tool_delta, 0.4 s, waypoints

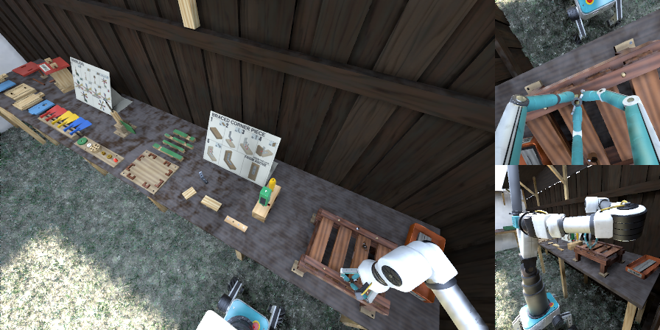R 364 818 67, 0 100 -1, -11 1 99, 13, tips 0 -12 199, 10 6 198, -13 7 199. Base. Camera 988, 0 82 57, 100 1 0

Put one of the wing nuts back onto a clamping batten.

R509506501500501489487t501508497i496494498m503495499 B500500500
